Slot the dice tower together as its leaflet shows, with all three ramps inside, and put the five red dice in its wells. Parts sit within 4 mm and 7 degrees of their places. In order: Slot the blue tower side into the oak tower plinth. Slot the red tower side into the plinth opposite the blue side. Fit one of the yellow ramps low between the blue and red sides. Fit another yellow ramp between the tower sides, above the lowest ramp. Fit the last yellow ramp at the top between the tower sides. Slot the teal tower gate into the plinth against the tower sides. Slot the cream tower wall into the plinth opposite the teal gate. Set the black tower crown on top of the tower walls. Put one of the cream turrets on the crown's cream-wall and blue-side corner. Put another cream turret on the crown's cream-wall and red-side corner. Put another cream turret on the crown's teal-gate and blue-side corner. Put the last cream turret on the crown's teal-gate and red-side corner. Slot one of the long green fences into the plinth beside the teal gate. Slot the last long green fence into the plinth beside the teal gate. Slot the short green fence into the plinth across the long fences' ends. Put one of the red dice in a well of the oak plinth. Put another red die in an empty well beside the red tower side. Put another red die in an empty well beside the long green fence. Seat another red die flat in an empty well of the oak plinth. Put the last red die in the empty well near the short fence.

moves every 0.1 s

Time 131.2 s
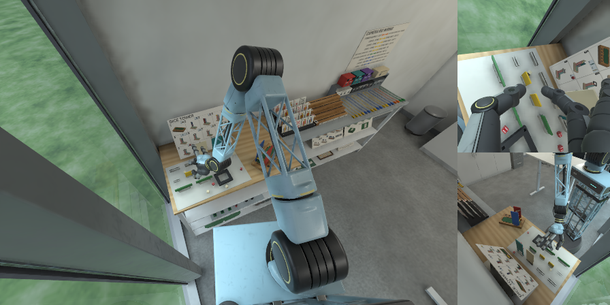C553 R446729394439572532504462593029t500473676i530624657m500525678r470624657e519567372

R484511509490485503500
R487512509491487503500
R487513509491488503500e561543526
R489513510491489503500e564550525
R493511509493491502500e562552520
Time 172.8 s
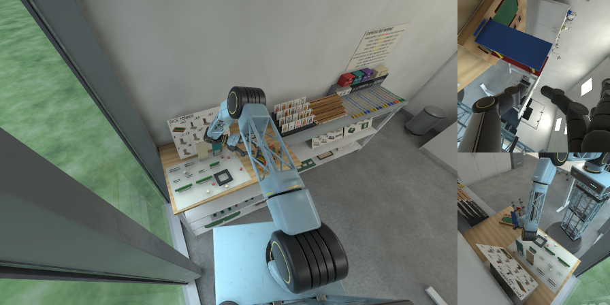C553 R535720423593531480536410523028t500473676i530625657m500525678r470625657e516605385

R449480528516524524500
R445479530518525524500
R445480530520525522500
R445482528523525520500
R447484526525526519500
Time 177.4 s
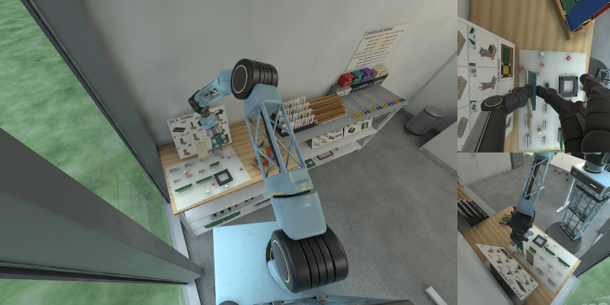C553 R477716450527596501540490409000t500488675i530596676m500510677r470599674e519579378

hold
Rr500497501
hold
R505499500500503500500
R512496499500506500500
R526494499500510500500e511491498
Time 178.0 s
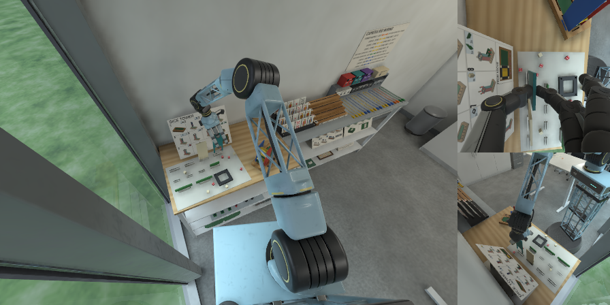C553 R480715449527596500535490407000t500488675i530595676m500510677r470594676e520579378

R539494499500513500500e518488498
R552496500499516500500e527489500
R561496502499518500500e534489501
R568498503499520500500e537492502
R569498505499520500500e538495502
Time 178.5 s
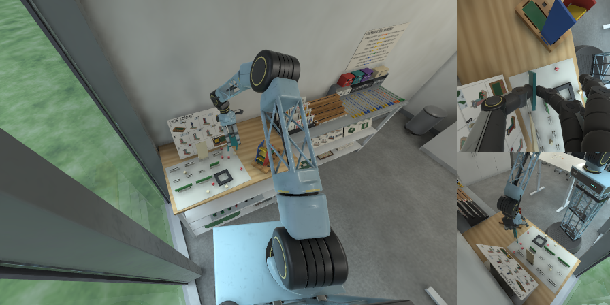C553 R509713450526596491505490401000t500488675i530595676m500510677r470594676e533573378

R568497507499520500500e537498502
R568497510499521500500e537502502
R569498509499523500500e537504502
R569500507499524500500e536505501
R566501499499524500500
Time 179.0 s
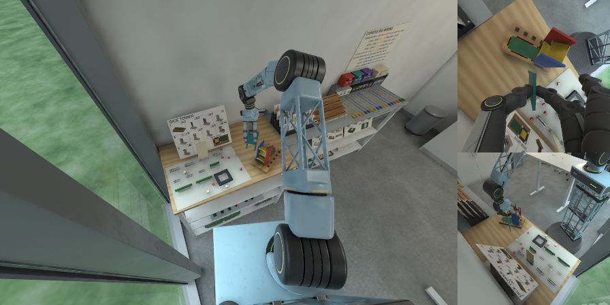C553 R543713453520596481467488406000t500488675i530595676m500510677r470594676e552574379

R563503489499524500500
R554504481500523500500e538495493
R544505477500520500500e542495491
R530505479500514500500e539497491
R519504484499508500500e529499493
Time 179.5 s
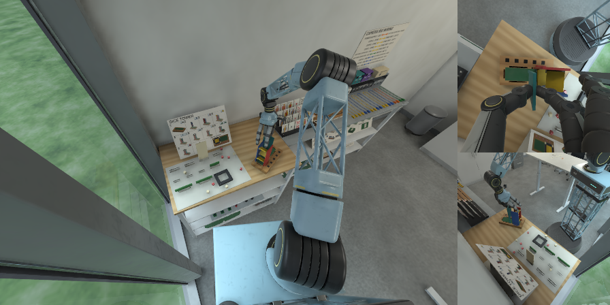C553 R565715444512596475438488422000t500488675i530595676m500510677r470594676e571572376

R510503491e518501496
R504502495e512502498
R501501498500500500500e508502498
Re504501499
hold
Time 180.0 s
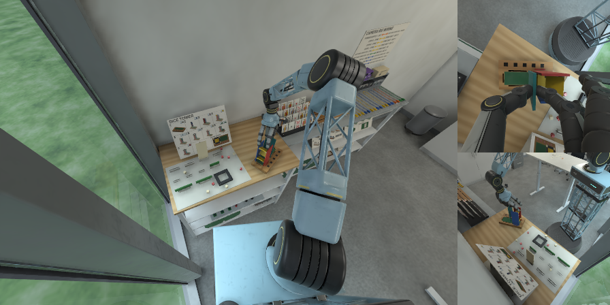C553 R567716442512596475437488423000t500488675i530595676m500510677r470594676e578573375

hold
hold
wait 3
R499500499
R498501497
R496502496500501500500e506501499
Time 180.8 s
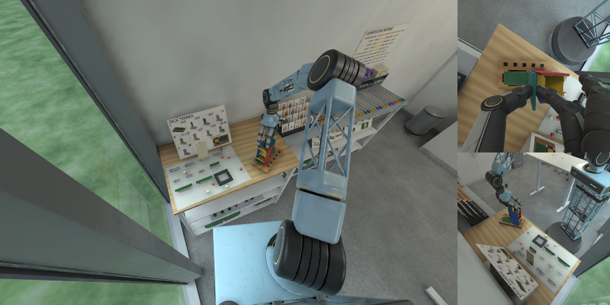C553 R567716442512596475437488423000t500488675i530595676m500510677r470594676e578573374

R496502496e508502498
R497502495e508502498
R497502496e505501499
R497502497e503501500
R498504498e501501500
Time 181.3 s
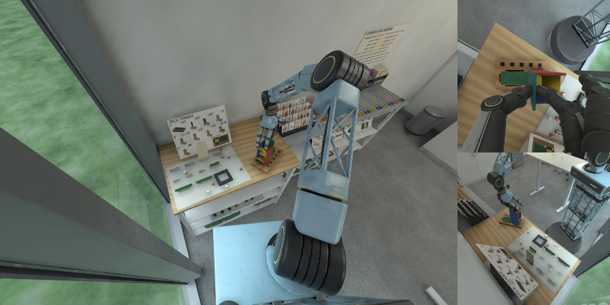C553 R565717440512596475436488424000t500488675i530595676m500510677r470594676e581574374

R499506499e500503501
R500506500e500503501
R500506500e500504502
R500506500e500504502
R499506499e500504502
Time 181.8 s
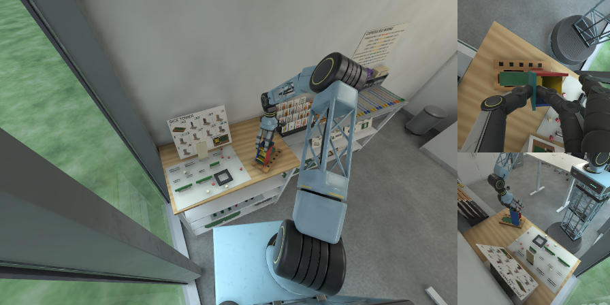C553 R565720440512596474436487424000t500488675i530595676m500510677r470594676e581576375

R499506499e500503501
R499506499e499502501
R499505500
R499505500
R500505499
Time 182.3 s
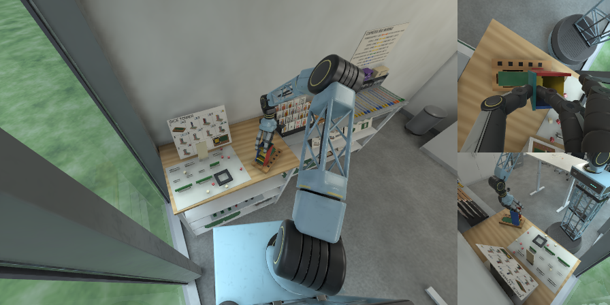C553 R564723439512596474437488424000t500488675i530595676m500510677r470594676e580577376

R500503499
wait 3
Rt500517492m500472485
Rt500503499m500495498
Rt500499500m500500501
Rm500501500
Rt500499499
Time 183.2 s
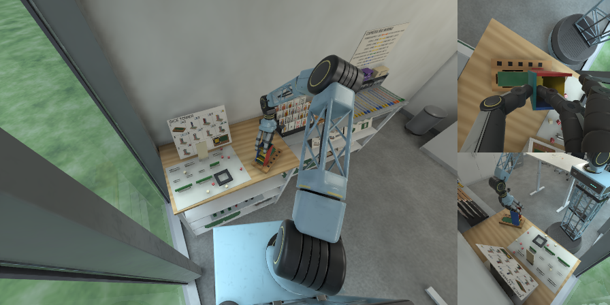C553 R564724439512596475437488424003t500486675i530595676m500513678r470594676e580578376

Rm500500499
Rt500496500m500503499
R500499500t500491500i500513493m500509499r500513493
R500491500t500486501i500519489m500512500r500520489
R498481500500499500500t500489501i500519488
R487473499501493501500t500494501i500516489r500514490
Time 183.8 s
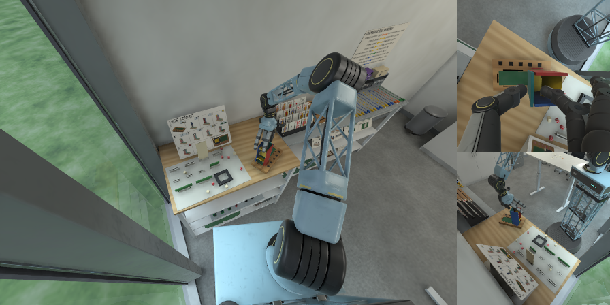C553 R564719439512596475437488423027t500474675i530613666m500524678r470613666e580576375

R473470498502485502500i500512491r500512491
R455473498502480503500i500509493r500510492
R442478500502478503500
R434485501501479502500r500503498
R431491502501480502500
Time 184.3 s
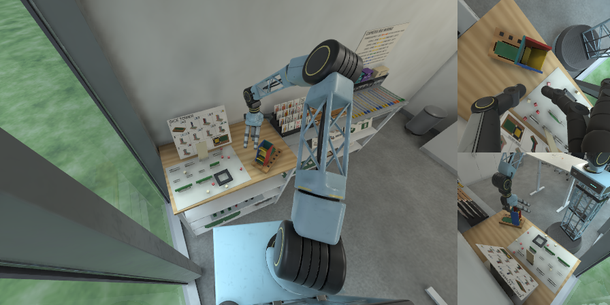C553 R538708439515597483468488406029t500473676i530624658m500525678r470625657e571566373

R431496502501481503500
R432499502501481503500
R432502502501482503500
R432504501501482503500e465511509
R432506501501483503500e464513509
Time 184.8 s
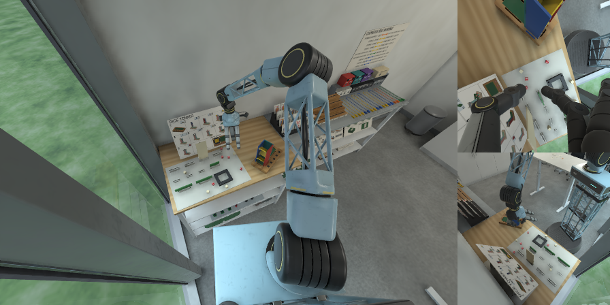C553 R504708440515598489500489401029t500473676i530624657m500525678r470624657e555570377

R432507499501483503500e464515509
R433509498500483503500e465518509
R433509498500483503500
R435510497500484503500
R439509497501485503500
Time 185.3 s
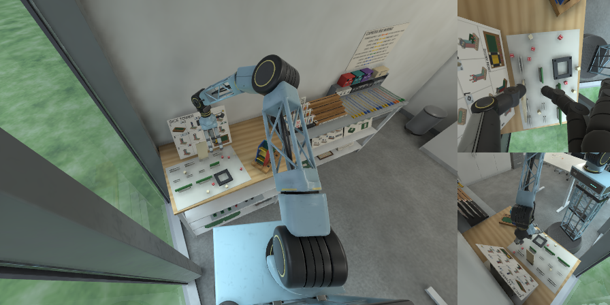C553 R470713439513599492530489405029t500473676i530624657m500525678r470624657e537580382

R448509497501487503500
R459508497500490502500
R472506497500494502500
R482504498
R491502499
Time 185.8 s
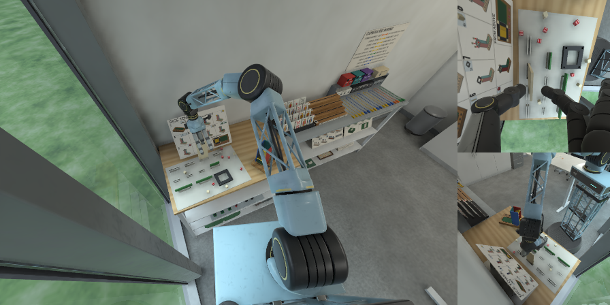C553 R454716438511599494541490410029t500473676i530624657m500525678r470624657e525587383

hold
hold
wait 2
R500500500
hold
hold
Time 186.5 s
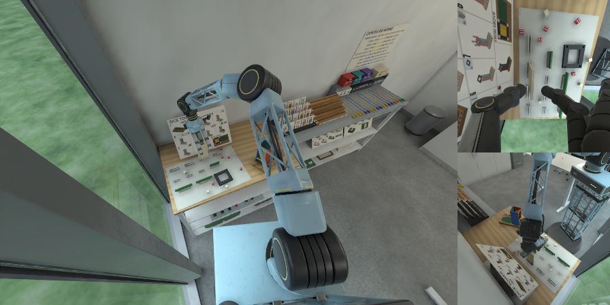C553 R453717438511599494541490409029t500473676i530624657m500525678r470624657e525588383

hold
R500505500500500499500t500503500m500497500
R499511500t500505500m500496500
R499515499t500505500m500496500
R500515500t500505500m500496500
R500511500t500505500m500496500
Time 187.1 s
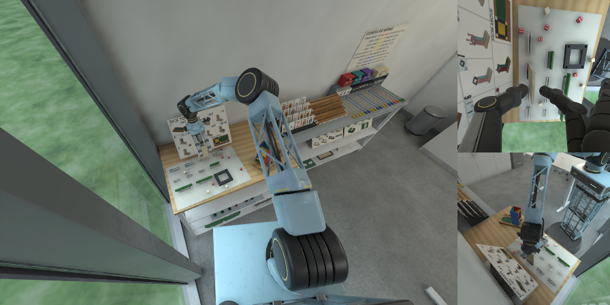C553 R453722438512599494541489409020t500477676i530624657m500521678r470624657e523591384

R500508500t500505500m500496500
Rt500505500m500496500
Rt500505500m500496500
Rt500505500m500496500
Rt500505500m500496500
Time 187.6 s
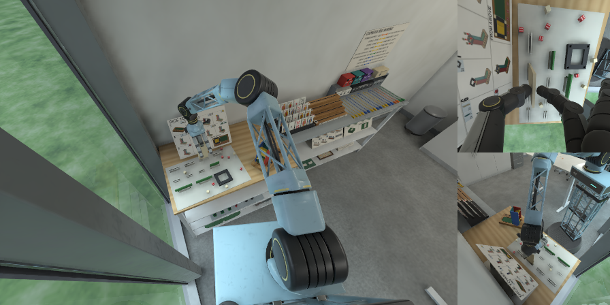C553 R453724438512599494541490409008t500484676i530624657m500515678r470624657e523593384

Rt500505500m500496500
Rt500505500m500495500
Rt500505498i500499500m500492497
Rt500515492i500496504m500475487r500497503
Rt500525485i500493506m500461475r500493506
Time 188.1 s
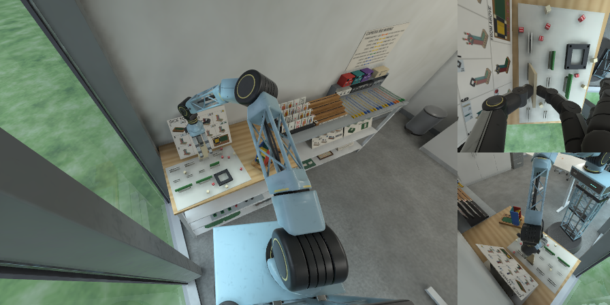C553 R453724438512599494541490409000t500489675i530622659m500512678r470623658e523593384

Rt500528483i500492506m500458472r500491507
R500498500i500492506m500458472r500490508
R500496500i500492506r500493505
R500489500t500527485i500492505r500496502
R500484500i500492505r500498501
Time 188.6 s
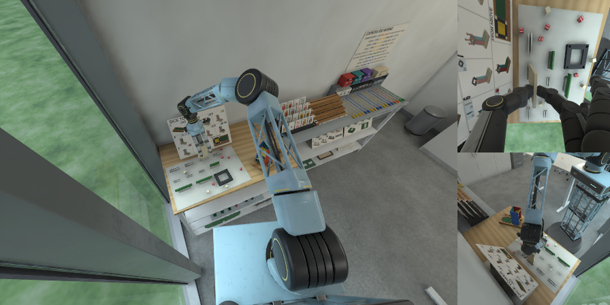C553 R453721438512599494541490409000t500490675i530609669m500512677r470609670e523592384

R500481500i500492505r500495503
R500483499i500492505r500493504
R501488500i500492505
hold
R500499500r500496502
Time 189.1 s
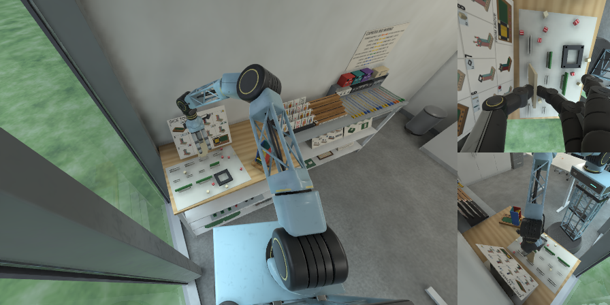C553 R453715438512599494541490409000t500490675i530599675m500512677r470602673e524587383

hold
Rr500496502
hold
hold
R507498498500495500500i500500499r500498501
R515495497500489500500
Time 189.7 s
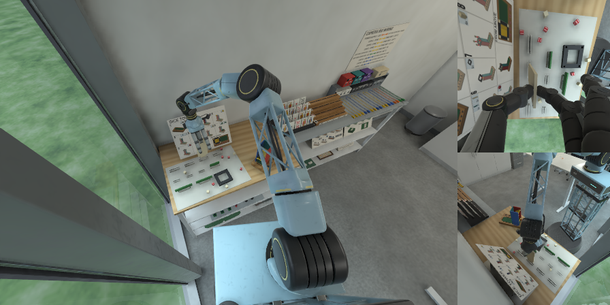C553 R453715438512599494543490410000t500490675i530598676m500512677r470598675e525587383

R529491494500482500500e522480496
R540489492500476500500i500497501r500499500
R553487489500469500500
R561487488499465500500
R566488487499464499500r500499500
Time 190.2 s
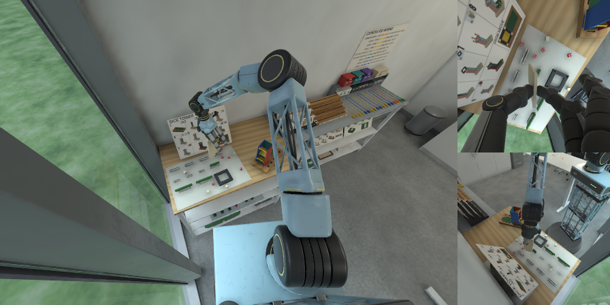C553 R475710434513599501578490438000t500490675i530595676m500512677r470596676e543574379

R566492487499463499500
R564496486499463499500
R564499486499463499500
R564503487499463499500
R565507487499463499500
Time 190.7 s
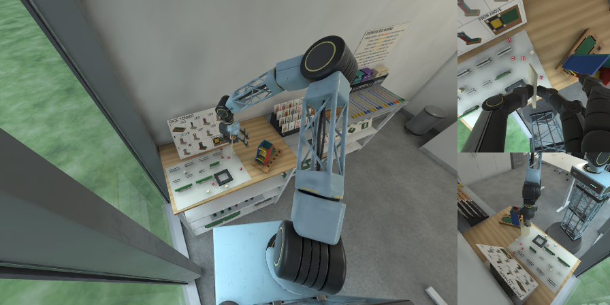C553 R507708427512599509599489499000t500490675i530595676m500512677r470595676e571564371

R565509487499464499500
R566510488499464499500
R564510488499465500500
R560510488499467500500
R550507491500472500500
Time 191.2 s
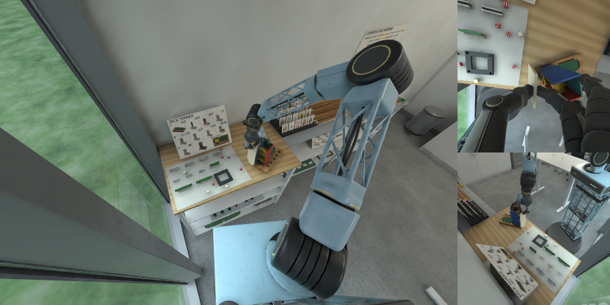C553 R539713421505599513581488557000t500490675i530595676m500512677r470595676e599563360

R538505493500477499500
R523503496500483499500
R512502499500489500500
R504500500500495500500
R501500500500498500500
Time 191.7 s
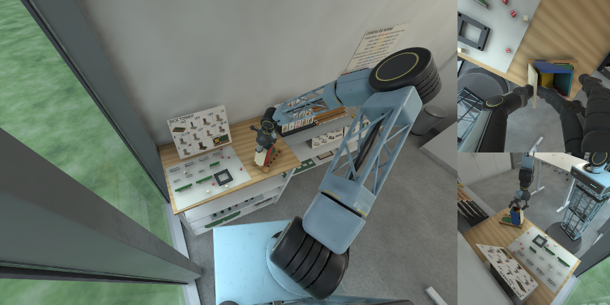C553 R550715420501599515562488577000t500490675i530595676m500512677r470595676e610565354

hold
hold
hold
hold
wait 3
R501500501
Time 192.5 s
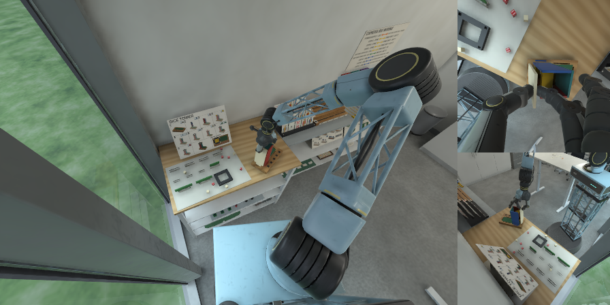C553 R550715420501599515562488577000t500490675i530595676m500512677r470595676e610565354

R502501503
R503502505
R503502505
R502502505
R502502504
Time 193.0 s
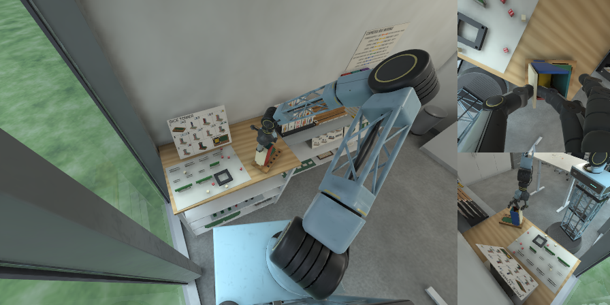C553 R551716422502599514562488577000t500490675i530595676m500512677r470595676e611566355

R501503503
R501504502
R500505501
R500505501
R500505500501499500500
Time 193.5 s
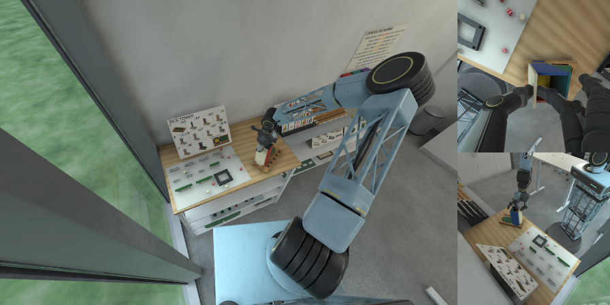C553 R552718423501599514562488577000t500490675i530595676m500512677r470595676e611568356

R501506500
R501506499
R501506500
R500506500
R500506500
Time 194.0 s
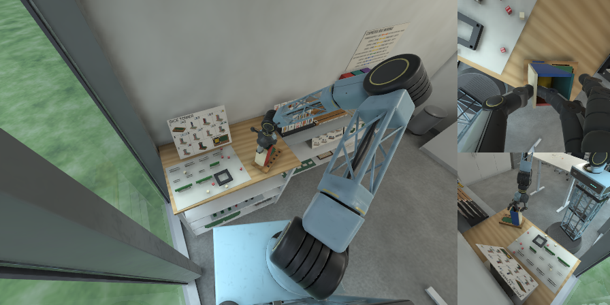C553 R552721423501599515561487578000t500490675i530595676m500512677r470595676e611570357

R500505500
hold
hold
R501502501
hold
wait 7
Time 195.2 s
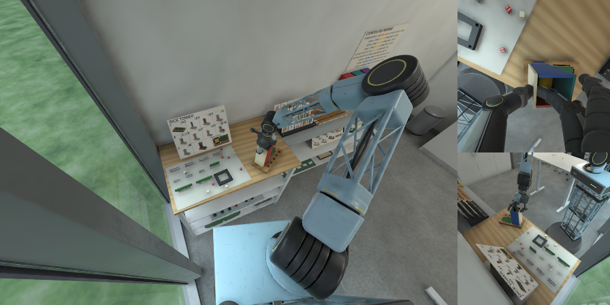C553 R552722423501599515561487578000t500490675i530595676m500512677r470595676e610571358

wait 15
R500500500t500514494m500477489
Rt500501500m500499500
Rt500499500m500501500
hold
Rt500500499
